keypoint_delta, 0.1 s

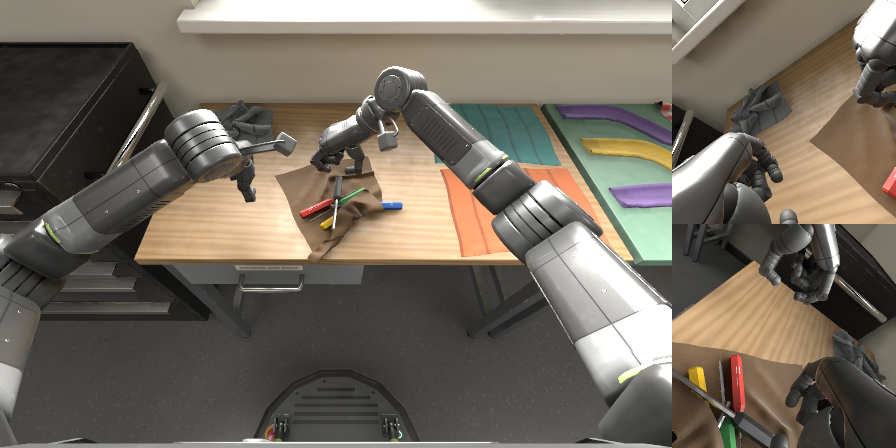R 4 487 466, -1 100 0, -100 0 10, 17, tips 17 25 106, 17 69 108, 6 44 74, -10 40 66, -21 39 60. L -169 455 399, 1 100 0, 17 0 -99, 16, tips 17 -25 106, 17 -69 108, 6 -43 74, -10 -40 66, -22 -39 59. Base. Head 0 52. Camera 1338, 0 83 56, 100 0 0

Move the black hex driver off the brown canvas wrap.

R499506500505500500496500500t500500500i500500500m500500500r500500500l500500501 L500500500501500496499500504t500500500i500500500m500500500r500500500l500500500 B500500500 E499500
